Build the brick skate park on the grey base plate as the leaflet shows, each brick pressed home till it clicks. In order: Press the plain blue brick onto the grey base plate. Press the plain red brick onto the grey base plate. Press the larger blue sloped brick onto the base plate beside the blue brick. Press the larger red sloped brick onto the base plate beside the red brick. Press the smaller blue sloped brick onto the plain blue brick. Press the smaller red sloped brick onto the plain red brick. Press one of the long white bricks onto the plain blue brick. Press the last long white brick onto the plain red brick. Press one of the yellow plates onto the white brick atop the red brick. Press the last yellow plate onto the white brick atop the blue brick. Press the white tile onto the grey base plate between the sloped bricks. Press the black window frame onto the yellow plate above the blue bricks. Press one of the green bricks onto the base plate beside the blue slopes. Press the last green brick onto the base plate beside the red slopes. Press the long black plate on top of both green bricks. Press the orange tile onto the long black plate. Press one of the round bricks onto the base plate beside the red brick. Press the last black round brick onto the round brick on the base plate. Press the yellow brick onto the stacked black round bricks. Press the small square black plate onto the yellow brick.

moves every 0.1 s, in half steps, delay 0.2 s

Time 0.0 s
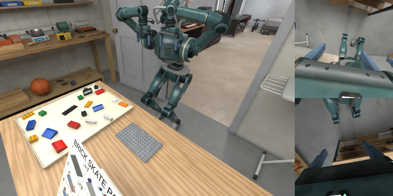C537 R492584537500600500572500430110e445542596 L533578492501600500428501570110e605539478

hold
B501499502
B503498508
B506496516
B509495524
B512493531
B515491539
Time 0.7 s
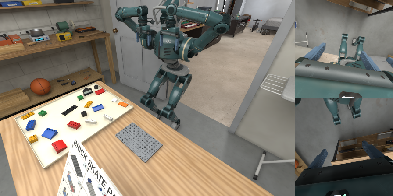C537 R491584536500600500573500432110e443542593 L533578491501600500427501568110e606539479

B518489546
B521488552
B523486558
B525485564
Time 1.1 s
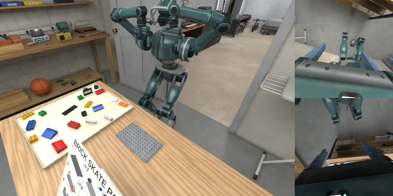C537 R489584527500600500581500441110e435542579 L536578488501600500420501560110e610539484

B527485569
B529484574
B531483578
B532482580
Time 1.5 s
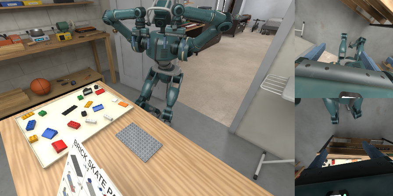C537 R488584513500600500590500457110e426542554 L542578483501600500410501544110e614539493

B533482582
B533482584
B534481585
B534481585
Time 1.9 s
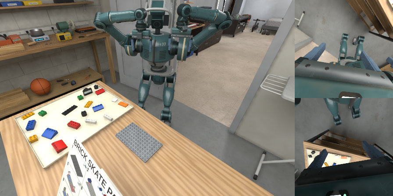C537 R490584495500600500598500479110e420542520 L550578478501600500402501521110e618539505

B534482584
B532483582
B531483580
B530483576
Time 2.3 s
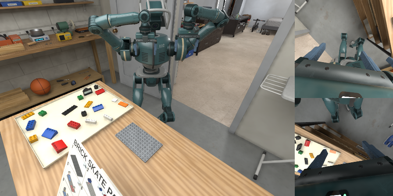C537 R497584477500600500600500505110e423542483 L559578475501600500400501496110e618539519

B529483572
B527484568
B525486564
B522487557
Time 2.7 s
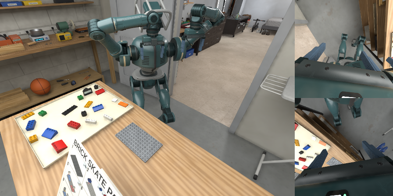C537 R508584463500600500596500527110e434542452 L568578475500600500404501473110e616539531

B520489551
B517490544
B514491537
B512492531
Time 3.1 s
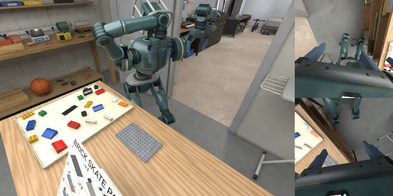C537 R518584454500600500590500544110e447542430 L575578477500600500410501456110e612539540

B509494523
B506497515
hold
hold
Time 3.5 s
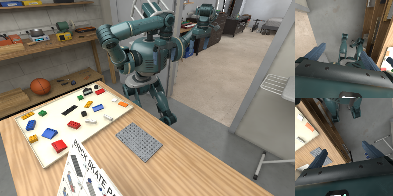C537 R524584449500600500585500552110e455542419 L578578478500600501414501448110e609539544

hold
hold
hold
R493500493500508500500
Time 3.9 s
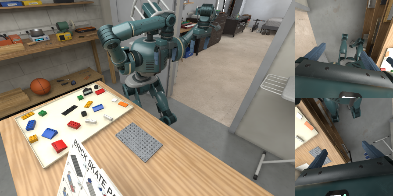C537 R524584449500600500585500553110e457542418 L579578478500600501415501447110e609539545

R486500484498516498500
R473502471498528498500
R465504459499540496500
R451506444499556494500e425514501
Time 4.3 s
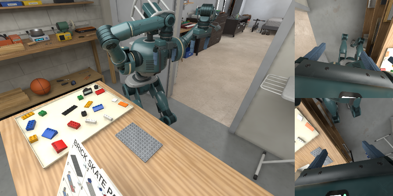C537 R523584447500600499588500548110e454542418 L579578478500600501415501447110e609539545

R442508434497566494500e413520503
R434510427499572492500e411528505
R433510423499574492500e412536507
R433510421499576490500e416542510
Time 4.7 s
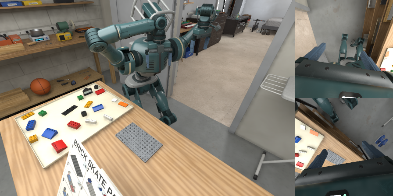C537 R513585436504600497599496512110e440545418 L579578478500600501415501447110e609540545

R433512423501576490500e422546511
R433512423501576488500e428548511
R431512423503578488500e434550514
R431512423503578488500
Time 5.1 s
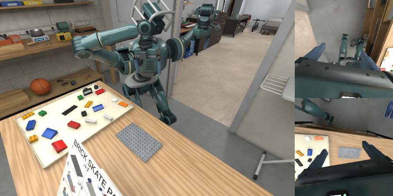C537 R499588419509599494590489457110e421554419 L579578478500600501415501447110e609540545

R433512423503576488500
R433512423506574487500
R431512421508576485500
R431514421508576485500
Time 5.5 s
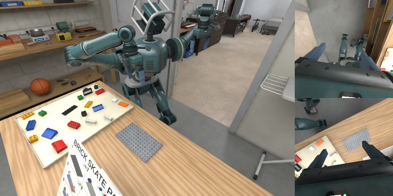C537 R485590403514598490551484415110e409566422 L579578478500600501415501447110e609540545

R433514421508576485500
R433514423510574483500
R433514423510574483500e482526512
R435514423510572483500e487518510
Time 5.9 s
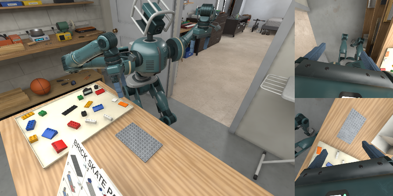C537 R470593386520597487495487401110e401576425 L579578478500600501415501447110e609540545

R433512423512574481500
R433514423515574480500
R435514423514572482500
R433514421515572480500
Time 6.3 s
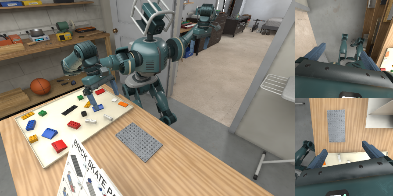C537 R456596369525595483443501418110e398582427 L579578478500600501415501447110e609539545

R433514421515572480500
R433514423517572478500
R437514424517570478500
R439516426517568478500e527472479
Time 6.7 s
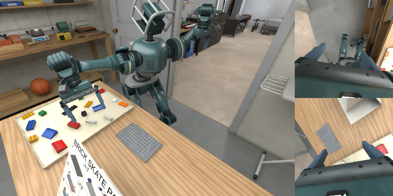C537 R441599352530593480411520460110e399582426 L579578478500600501415501447110e609540545

R442516430517564478500
R451512440514554482500
R463512453512542485500
R476510467507530489500
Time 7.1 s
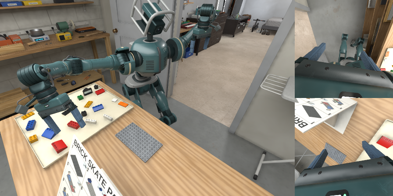C537 R427603337535591476408538512110e405577421 L579578478500600501415501447110e609540545

R485510478505520493500
hold
R500502496500502500500
hold
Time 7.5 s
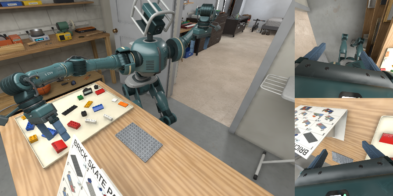C537 R421605329537589474418545536110e412575415 L579578478500600500415501447110e609540545

hold
R491496505500500500460
R482492514500500500460
R465496526500500500460
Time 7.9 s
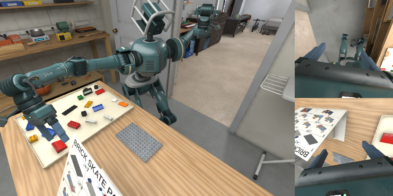C537 R421606329537589474418545537110e412575415 L579578478500600501415501447110e609540545

R449504536500500500460
R431512550502504500460
R420520559502512502466
R418524556505536505500
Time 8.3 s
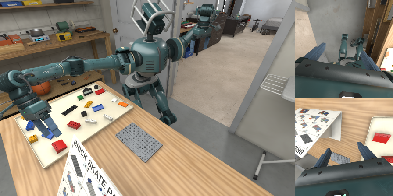C537 R412605335537589474419544537079e407577419 L579578478500600501415501447110e609540545

R419526552511558507500
R419524551513570510500
R419524552513574510500
R421524553515572508500
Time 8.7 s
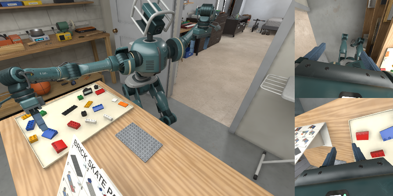C537 R394610347524592469433539563050e394590430 L579578478500600501415501447110e609540545

R421526555517574506500e484526528
R423526555516574502500
R423526555516574502500
R425528555516572500500
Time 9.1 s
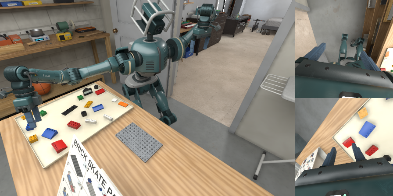C537 R377615358503596471474529592050e390601437 L579578478500600501415501447110e609540545

R427530555516572498500
R427530555515572494500e499510506
R431530556513572494500
R433532556513572494500
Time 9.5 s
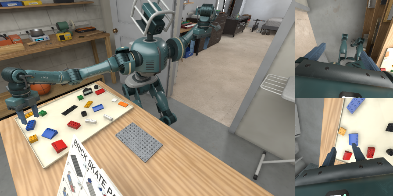C537 R361621370493598483527519595050e388604441 L579578478500600501415501447110e609539545

R433532554513572492500
R438532549509568489500
R444532544507562491500
R455530535505552493500
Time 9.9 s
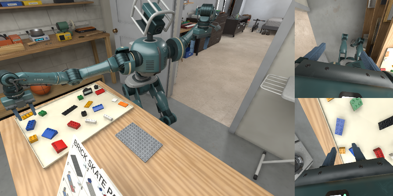C537 R346628381494600496573507568050e388604441 L579578478500600501415501447110e609539545

R469528524503540494500
R482526514502526496500
R493524505502512498500
R498514500
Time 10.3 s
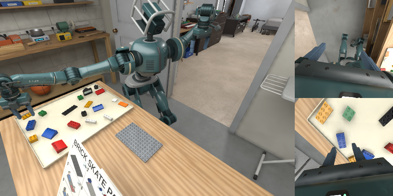C537 R337635388500600500592500539050e388601440 L579578478500600501415501447110e609539545

hold
R500500500
hold
R500502500
R496516498498500502500
R495530495
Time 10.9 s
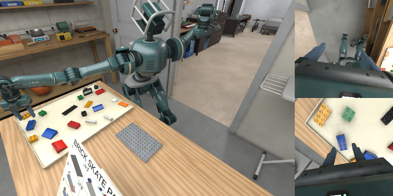C537 R337637388500600500593500536050e389601440 L579578478500600501415501447110e609539545

R493536493
R495536493498500500500
R497538496
R498536500
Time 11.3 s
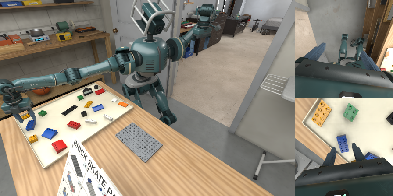C537 R336642388499600499593501536050e389602440 L579578478500600501415501447110e609539545

R500526500
R500514500
hold
R500502500
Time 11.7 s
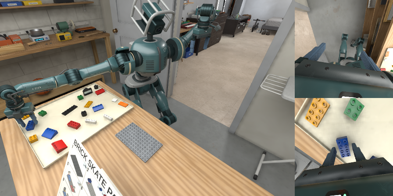C537 R335650387500600499593501536050e388604441 L579578478500600501415501447110e609539545

hold
hold
R500498500500500500460
R500498500500500500460
R500500500500500500460
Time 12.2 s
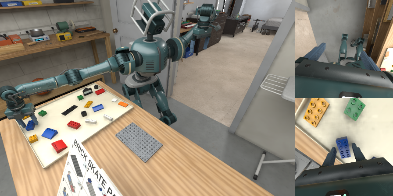C537 R335650387499600499593501536050e388604441 L579578478500600501415501447110e609539545

R500500500500500500463
hold
hold
R500498500
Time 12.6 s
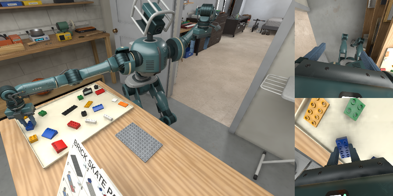C537 R335650387499600499593501536031e388604441 L579578478500600501415501447110e609539545

R500488500
R504476499500496500500
R525468497500484500500
R549466496500474500500
R575468493500464500500
